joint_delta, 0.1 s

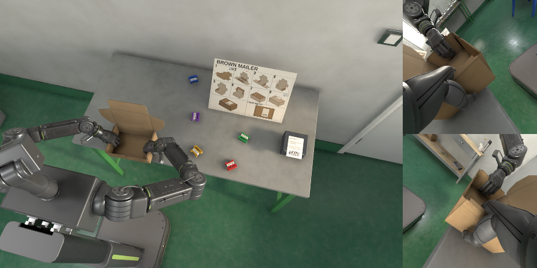R joints 42 47 -78 93 93 -42 -61, 412 -124 802, -1 5 -100, 3 100 5, 17, tips 12 28 102, 15 57 105, 2 57 105, -10 57 102, -24 58 91. L joints 45 41 -80 92 83 -47 -52, 415 99 798, -1 5 -100, 1 100 5, 4, tips 14 -34 102, 18 -51 104, 3 -51 104, -10 -58 101, -24 -51 91. Torso joints 801. Base. Camera -38 -548 2237, 39 12 -91, 24 -97 -3

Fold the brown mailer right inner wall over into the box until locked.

R523489473516418491592501t500498501i501501500m500500500r500500500l500502500 L498502504502506505493496t501481491i499511496m500507498r500502500l501501500 B500500500
